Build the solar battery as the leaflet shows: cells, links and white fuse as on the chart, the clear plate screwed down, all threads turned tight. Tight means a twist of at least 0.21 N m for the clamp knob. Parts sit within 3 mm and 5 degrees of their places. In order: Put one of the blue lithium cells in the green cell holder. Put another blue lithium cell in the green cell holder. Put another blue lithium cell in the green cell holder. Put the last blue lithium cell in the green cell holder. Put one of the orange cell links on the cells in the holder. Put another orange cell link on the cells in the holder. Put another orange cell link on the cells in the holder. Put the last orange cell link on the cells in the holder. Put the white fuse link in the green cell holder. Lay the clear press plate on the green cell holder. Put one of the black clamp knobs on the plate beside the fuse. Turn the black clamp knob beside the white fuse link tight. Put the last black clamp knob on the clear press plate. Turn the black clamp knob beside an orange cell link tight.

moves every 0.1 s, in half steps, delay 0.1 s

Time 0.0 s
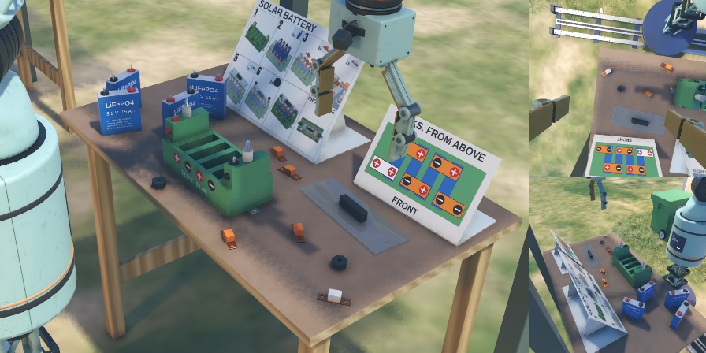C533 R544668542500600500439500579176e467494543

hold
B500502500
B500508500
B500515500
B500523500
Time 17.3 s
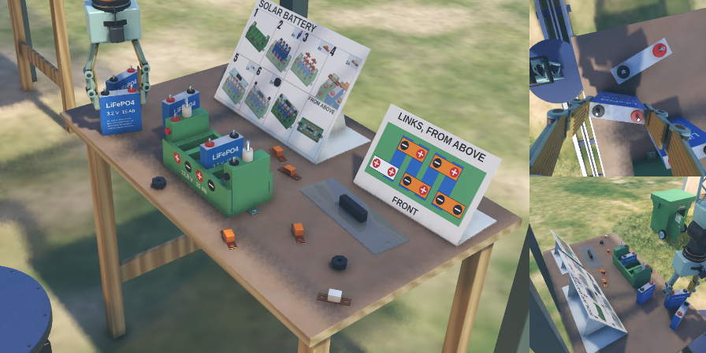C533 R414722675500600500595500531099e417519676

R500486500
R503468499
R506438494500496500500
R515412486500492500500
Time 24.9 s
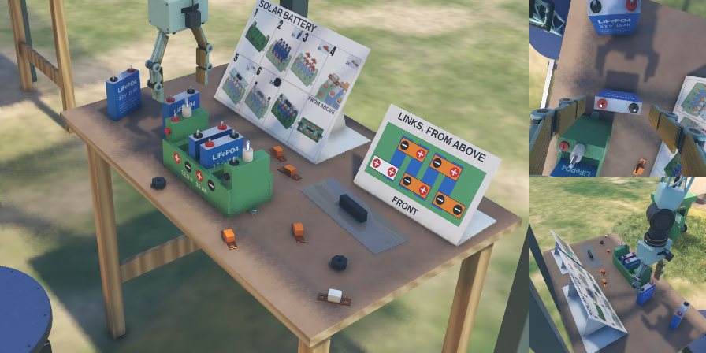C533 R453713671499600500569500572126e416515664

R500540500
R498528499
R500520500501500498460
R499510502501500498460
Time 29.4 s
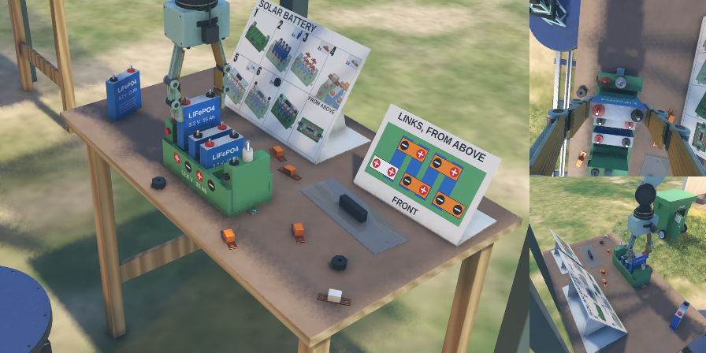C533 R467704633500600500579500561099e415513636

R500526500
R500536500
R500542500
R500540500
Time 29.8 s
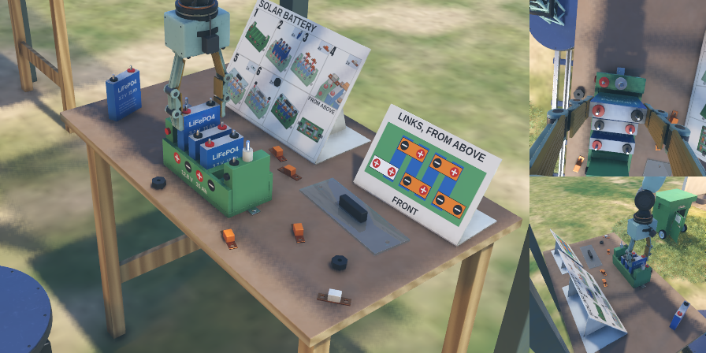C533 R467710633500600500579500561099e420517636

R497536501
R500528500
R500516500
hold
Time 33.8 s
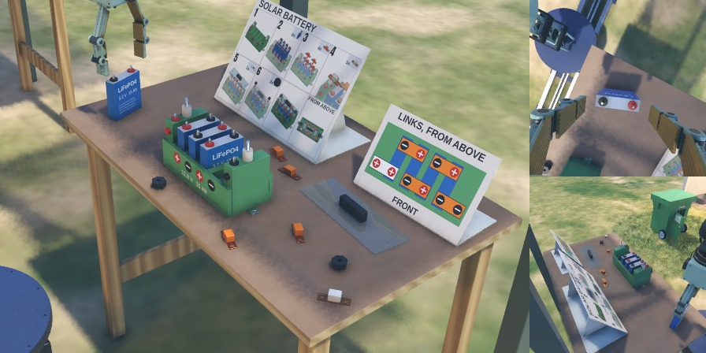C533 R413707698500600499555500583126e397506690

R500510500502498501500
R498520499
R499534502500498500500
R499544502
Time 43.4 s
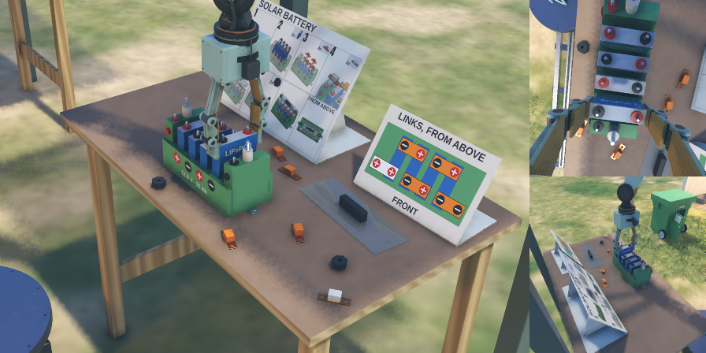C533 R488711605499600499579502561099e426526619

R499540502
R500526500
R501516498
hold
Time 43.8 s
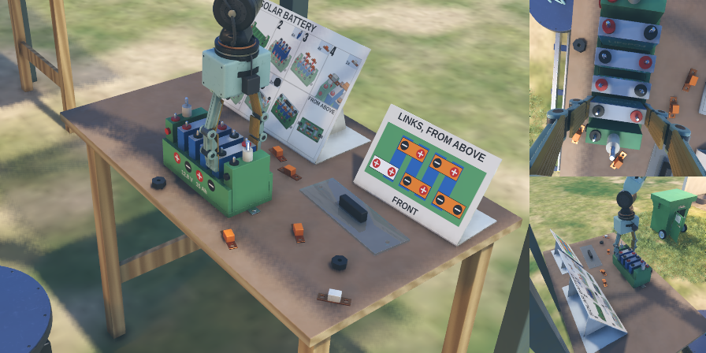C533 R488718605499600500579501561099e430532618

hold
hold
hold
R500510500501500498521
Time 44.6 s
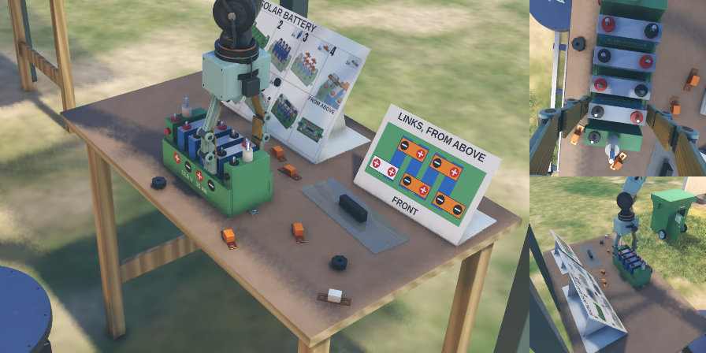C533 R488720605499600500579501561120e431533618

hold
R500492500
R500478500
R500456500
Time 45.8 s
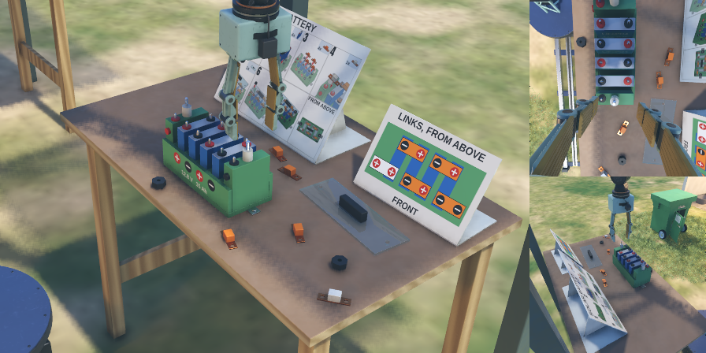C533 R499694595499600500588501548075e421522615

R563552441498520499500
R553574451499520497500
R546588454498520495500
R542596459498520495500
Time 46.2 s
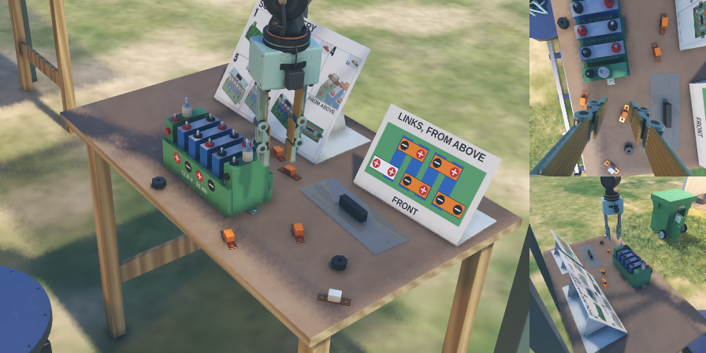C533 R512705582497600501594502534044e431536607

R540598463498518495500
R538590464498518495500
R532578469498516495500
R523560476498512495500
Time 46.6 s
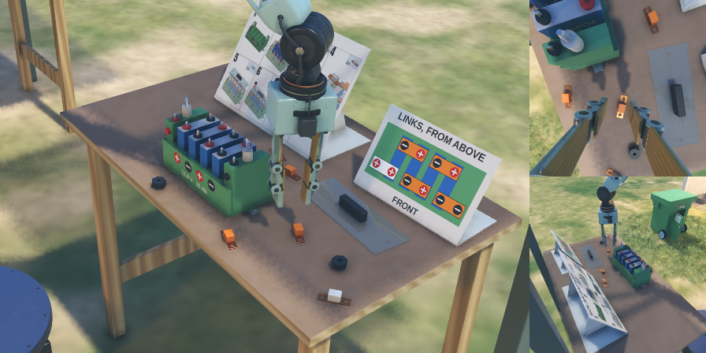C533 R520724574497600501598503521044e441555600

R516540484498508495500
R510522491
hold
hold
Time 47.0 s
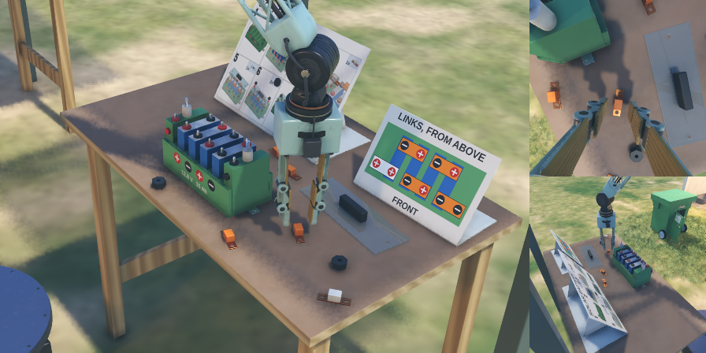C533 R523732571498600500599501516044e445564597

hold
R499508502
R500516500
R500524500
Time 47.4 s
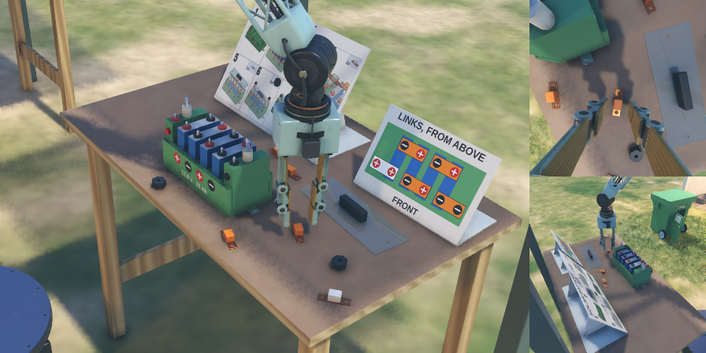C533 R523733571499600500599501516044e445564597

R500528500500502500500
R500526500
R500518500498500499460
R500508500498500499460
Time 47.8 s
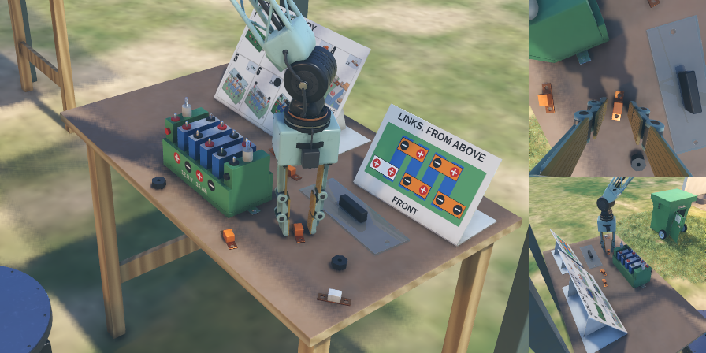C533 R523738571499600500599501515044e446568597

R500504500500500500460
hold
R500500500500500500467
hold
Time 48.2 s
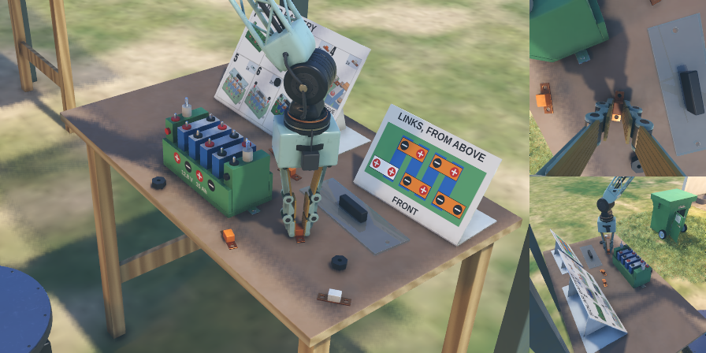C533 R523739571499600499599501515017e447569597

R500500500
hold
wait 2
R500486500
R497468501500498500500
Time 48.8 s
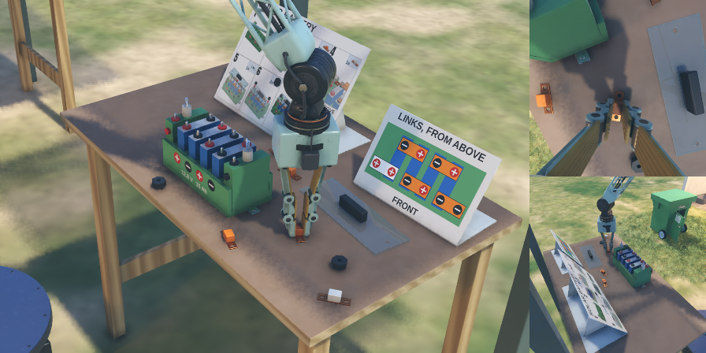C533 R523739571499600499599501515016e447569597

R493442508500492500500
R488422517500486500500
R477410530501484503500
R467408541501482503500
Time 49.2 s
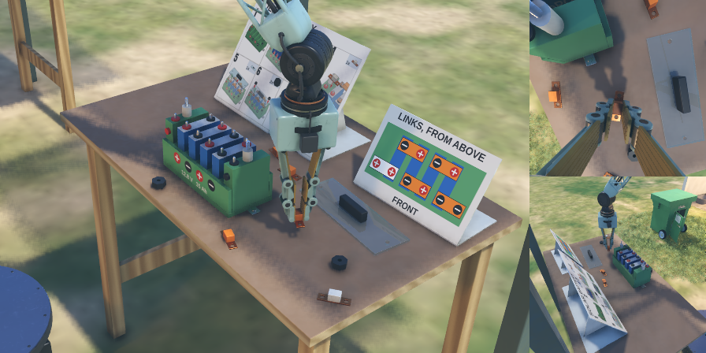C533 R522728573501600499598499521016e443558599

R464410549501480504500
R461412552501482504500
R459416556502482505500
R455422556502480505500
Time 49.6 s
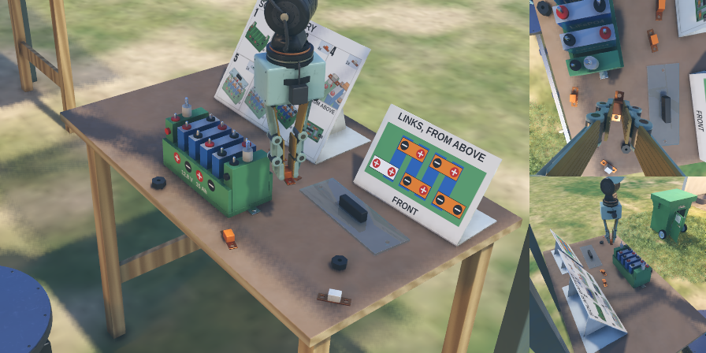C533 R514708583502600498594499534016e433539607

R449436567502480505500
R443458578502480505500
R438486580501480504500
R438508580501482504500
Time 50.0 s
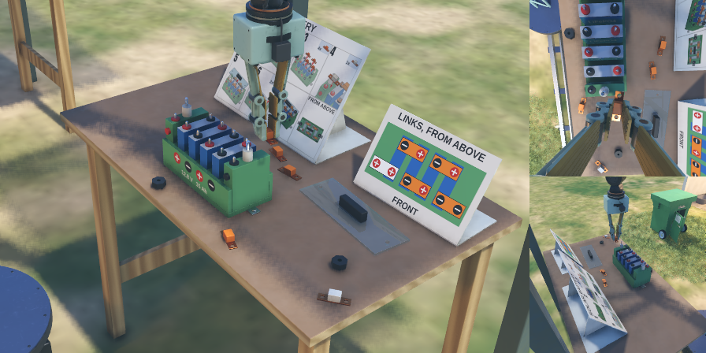C533 R503694598502600498588499548016e423524617

R448530569502484505500
R463540551502486505500
R477536530503490503500
R486526516504494501500
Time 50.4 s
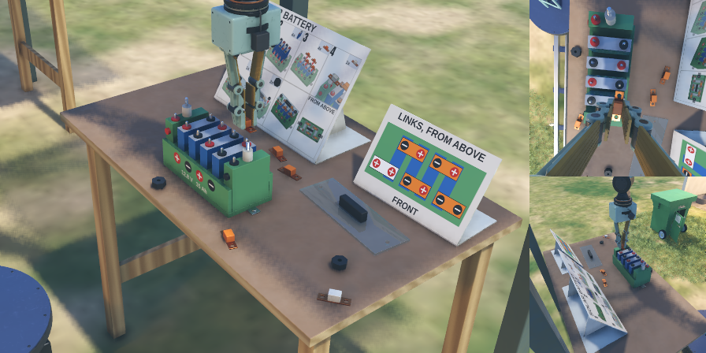C533 R493699612500600498581501559016e422521625

R493510508
hold
hold
hold
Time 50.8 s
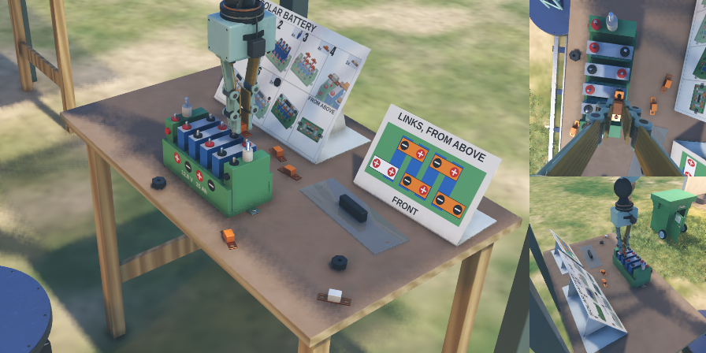C533 R491702615500600499579500561016e423522626

R501506498500498500500
R501512498
R501518498
R500518500
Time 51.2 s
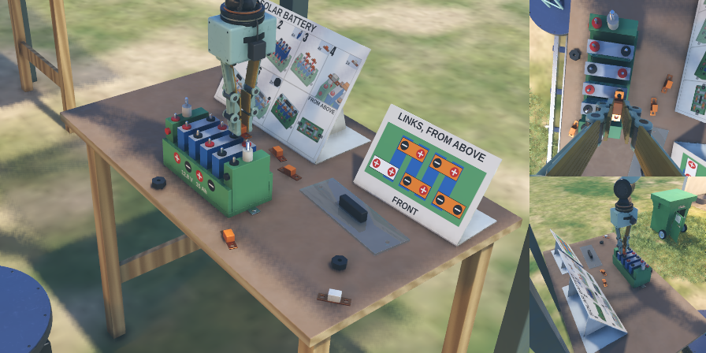C533 R491704615500600499579501562016e424523625

R500518500
R500516500
R500510500
hold
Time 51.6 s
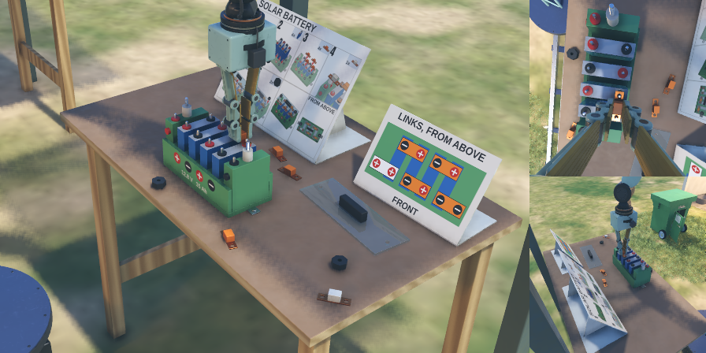C533 R491708615500600499579501562016e426525625

hold
R500504500500500500510
hold
hold
hold
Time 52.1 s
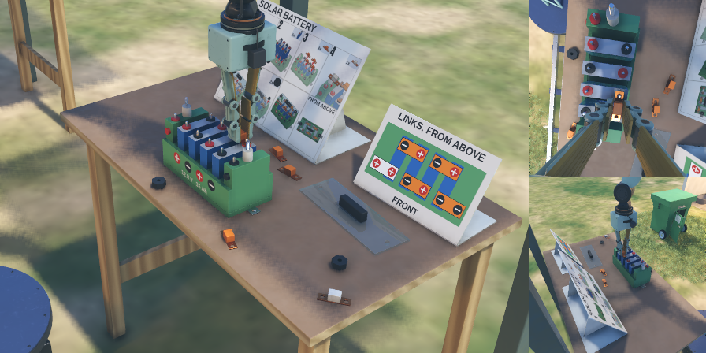C533 R491708615500600499579501562026e426526625

R498492499
R500480500
R504466501500498500517
R513454506
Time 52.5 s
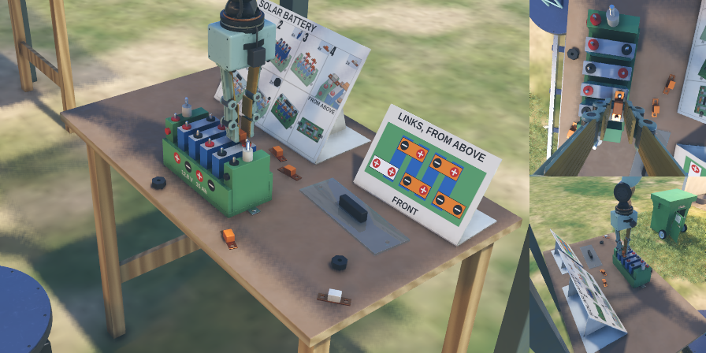C533 R491706615500600499579501562027e425524625

R529460514500498500500
R550478526500496500500
R565502531499494502500
R567522534500494500500
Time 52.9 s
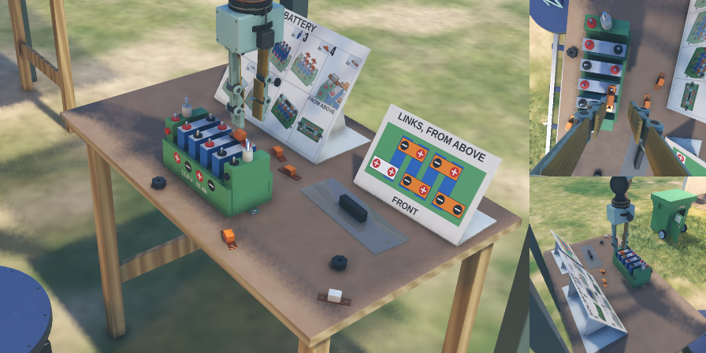C533 R497698617500600499577500563044e423522628

R560546529501496498500
R549570523501496498500
R543588521501494498500
R540596520499494496500
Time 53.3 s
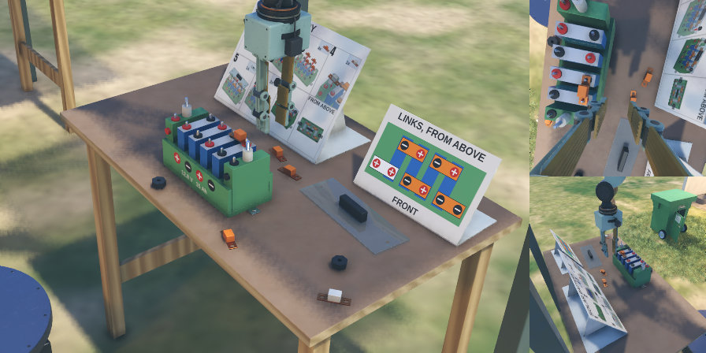C533 R510707623498600499575502566044e434534631

R536590519499494496500
R533580516501494496500
R526560511
R514538507500498494500
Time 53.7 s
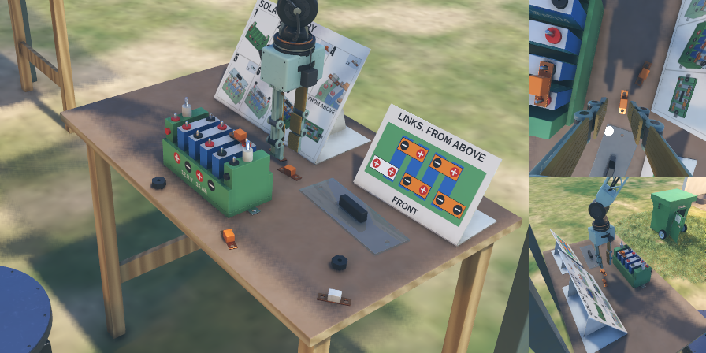C533 R518726627498600499572502569044e445551633

R506520506
R503508503
hold
hold
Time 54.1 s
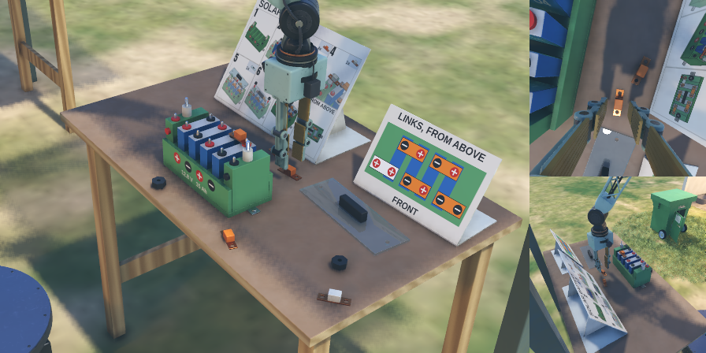C533 R520732628500600499571501570044e447555634

hold
R500506500
R500514500
R500524500
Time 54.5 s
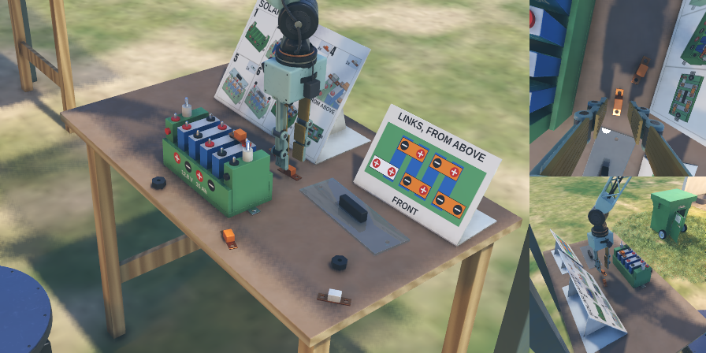C533 R520732628500600499571501570044e447555634

R500528500
R500524500
R500516500500500500460
R500508500500500500460
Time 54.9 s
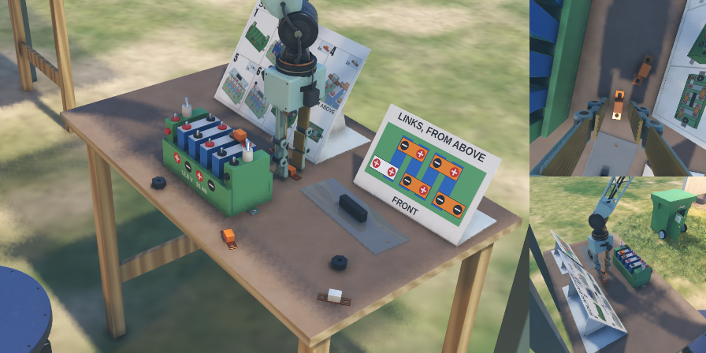C533 R520738628500600499571501570044e449559634

R500506500500500500460
R500502500500500500460
hold
hold
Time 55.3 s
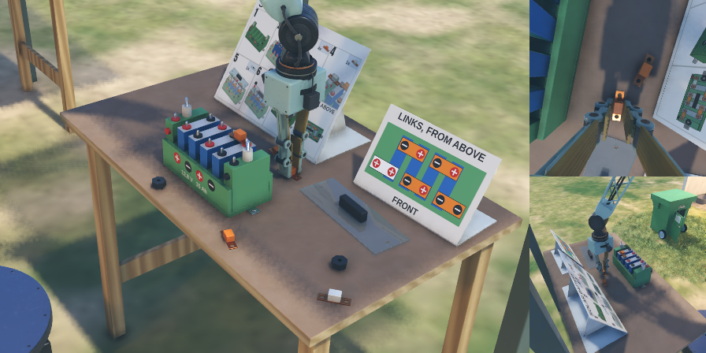C533 R520739628500600499571501570017e450560634

hold
hold
R500490500
R497474501
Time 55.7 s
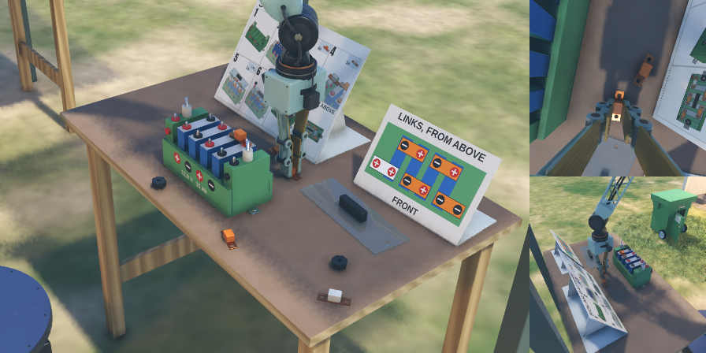C533 R520739628500600499571501570016e450560634

R489450500500502500500
R480432502500504500500
R461424503499504502500
R446424504501506503500
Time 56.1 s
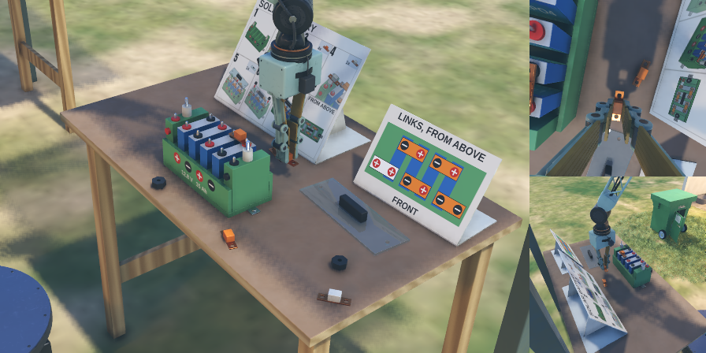C533 R517727629501600499573500569016e445551634

R435428505501506503500
R430430505501506504500
R428432507
R426434506500504506500
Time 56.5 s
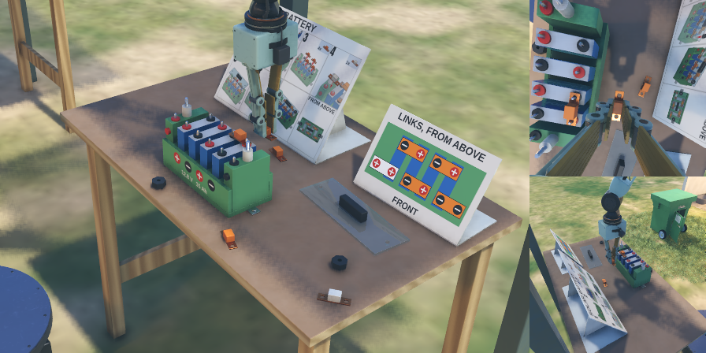C533 R503711630503600499576499566016e433533635

R421450506500506506500
R417466507500506506500
R424488505501506504500
R433500504
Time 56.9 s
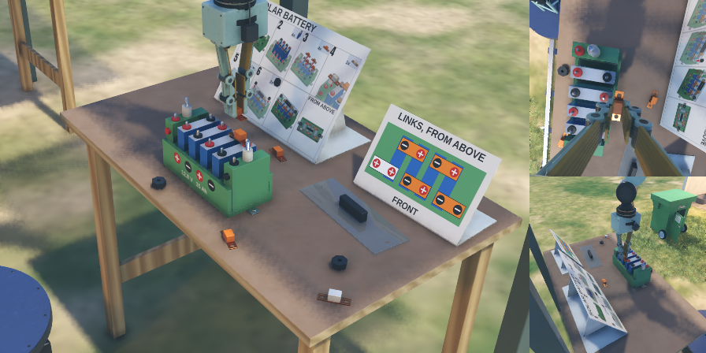C533 R486702632502600499578499563016e421519637

R454506503501502504500
R471504503
R487502500
hold
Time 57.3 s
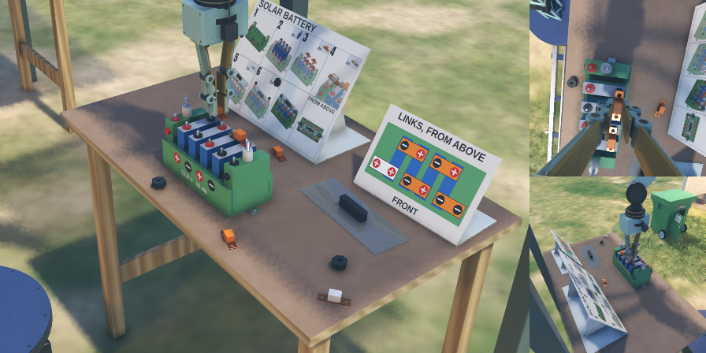C533 R477702633501600499579500561016e418515637

R500500500
hold
hold
R502504501500502500500
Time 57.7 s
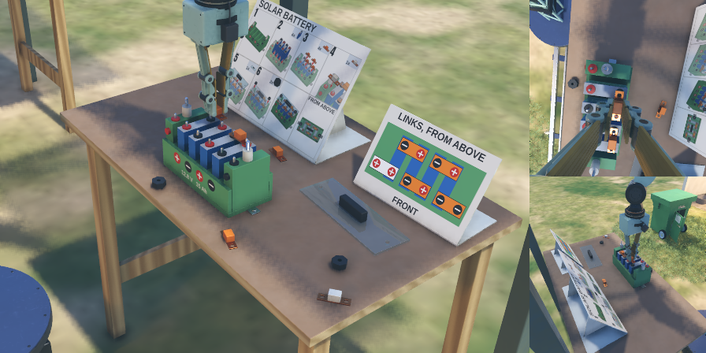C533 R477702633500600499579501561016e418516637

R502510501
R502514501
R500512500
R500512500
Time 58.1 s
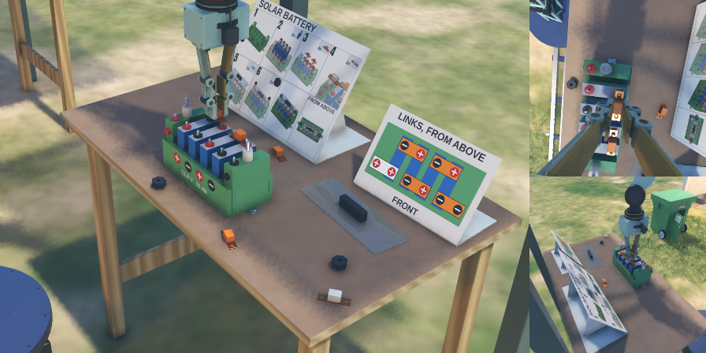C533 R477705633500600499579501561016e419517637

R500516500
R500516500
R500512500
R500506500
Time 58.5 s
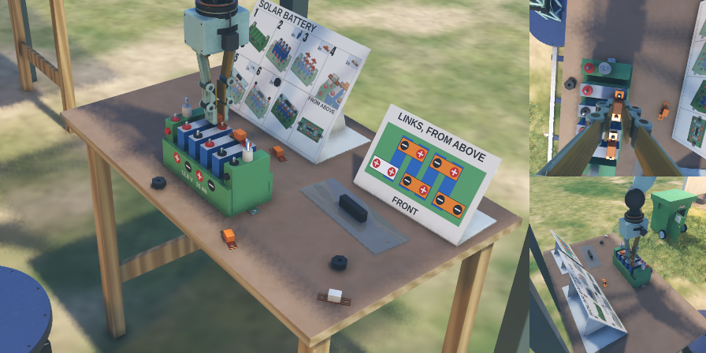C533 R477708633500600499579501561016e421519637

hold
hold
R500506500500500500510
hold
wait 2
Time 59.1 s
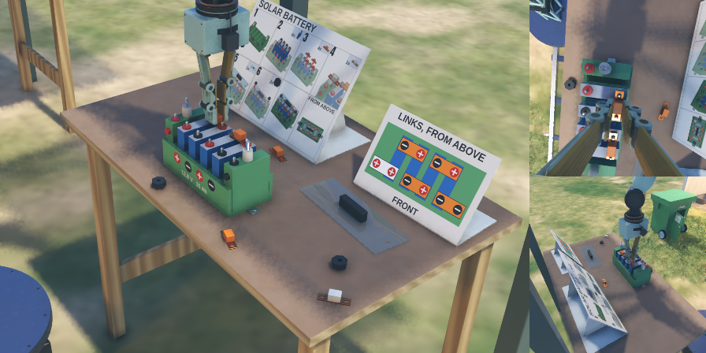C533 R477708633500600499579501561021e422519637

hold
hold
R500492500
R500480500
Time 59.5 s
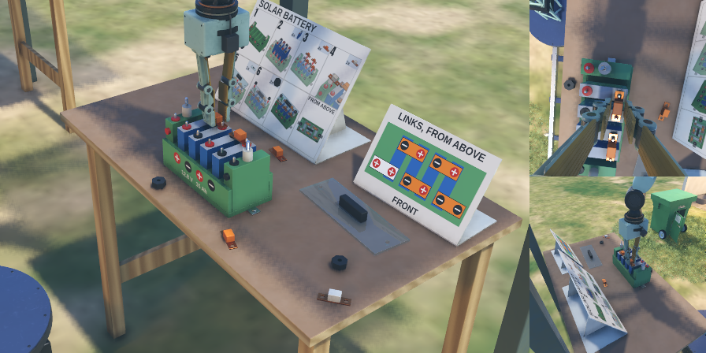C533 R477708633500600499579501561027e422520637

R504464501500502500504
R511452506500504500500
R527458514500504500500
R547480523500506500500
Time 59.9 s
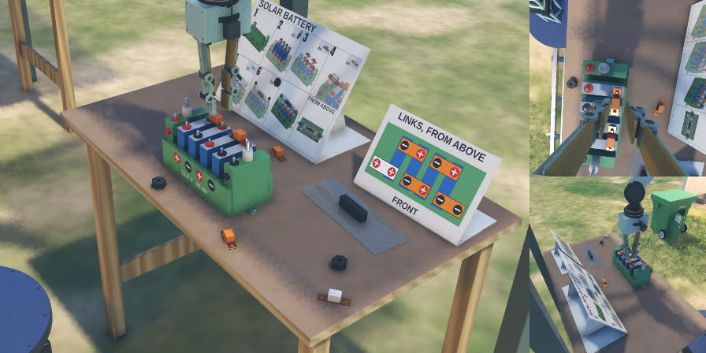C533 R479700634500600499581500559031e418515638

R565512531499508502500
R574540536499508502500
R574562536500508500500
R569578533501508498500
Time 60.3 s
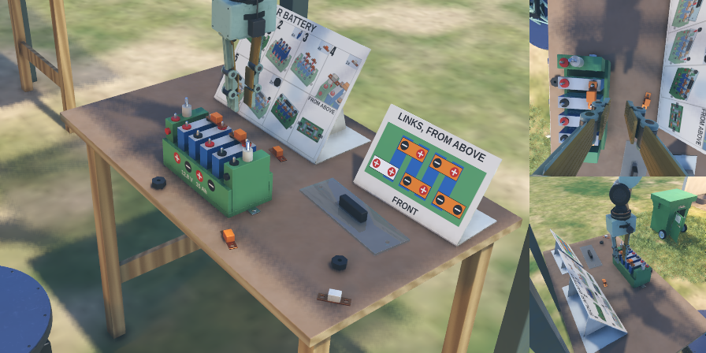C533 R493704640498600498584502555031e424521642

R563584531501508496500
R559584531502508494500
R554580527502508494500
R547570523502508494500
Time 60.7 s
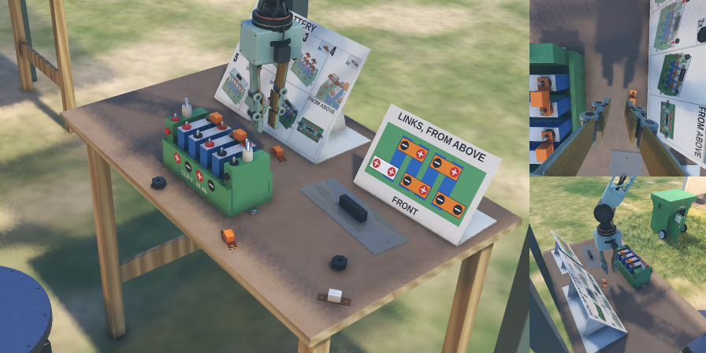C533 R507721647497600499587503549031e438539646

R536556517500506494500
R521536512
R509520505
hold
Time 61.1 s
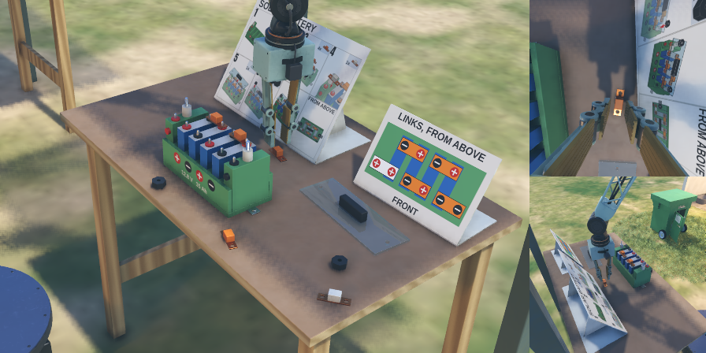C533 R513731650498600498589502546031e445551648

hold
hold
R500506500
R500514500
